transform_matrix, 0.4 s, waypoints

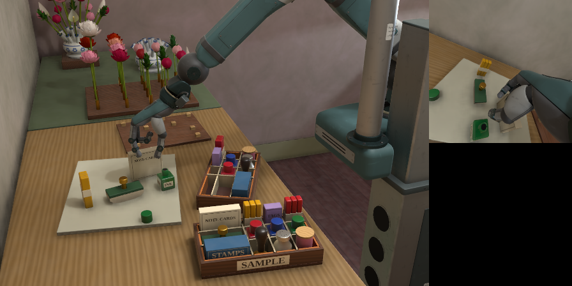R 177 631 109, -17 8 -98, 44 90 0, 18, tips 15 23 124, 15 70 125, 6 43 74. Base. Camera -868 775 637, 86 -26 -44, -30 -95 -2
matrix: -0.880 0.444 -0.165 0.177 0.438 0.896 0.078 0.631 0.183 -0.004 -0.983 0.109; gripper: 0.018; thumb: 0.015 0.023 0.124; index: 0.015 0.070 0.125; middle: 0.006 0.043 0.074
base: 0.000 0.000 0.000

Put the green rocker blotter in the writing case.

matrix: -0.874 0.451 -0.182 0.171 0.441 0.893 0.092 0.690 0.204 0.000 -0.979 0.101; gripper: 0.019; thumb: 0.016 0.023 0.124; middle: 0.006 0.044 0.073
